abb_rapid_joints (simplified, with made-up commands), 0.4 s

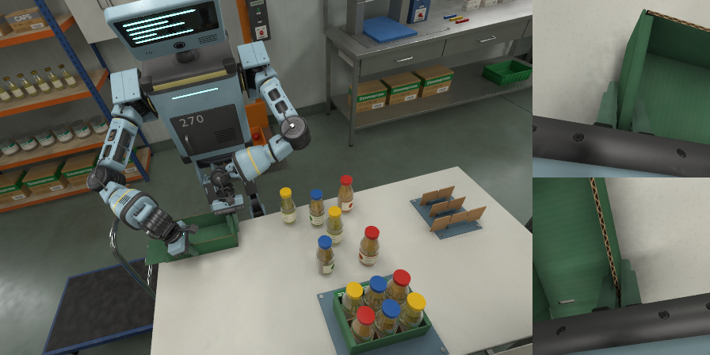R joints 70 28 -69 78 74 -79 -45, 518 -131 28, -2 26 -97, 100 -2 -2, 2. L joints 84 16 -105 102 36 -77 99, 457 22 24, 52 -1 -86, -1 -100 1, 10. Torso joints 500. Base. Camera 1143 143 878, -73 4 -68, 19 97 -15
T_ROB_R: MoveAbsJ [70.4,27.9,-69.4,77.6,73.7,-78.6,-45.2], v10, fine, tool0;
T_ROB_R: g_MoveTo 2.5;
T_ROB_L: MoveAbsJ [83.8,16.3,-105.3,102.0,36.2,-76.8,98.9], v10, fine, tool0;
T_ROB_L: g_MoveTo 10.1;
Set_torso [500.1];
Set_base [0.0,0.0,0.0];

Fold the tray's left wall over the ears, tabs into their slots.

T_ROB_R: MoveAbsJ [70.7,27.7,-69.4,77.4,74.2,-79.1,-46.0], v20, fine, tool0;
T_ROB_R: g_MoveTo 0.0;
T_ROB_L: MoveAbsJ [82.9,15.7,-105.8,100.2,35.2,-76.0,99.2], v30, fine, tool0;
T_ROB_L: g_MoveTo 44.2;
Set_torso [498.8];
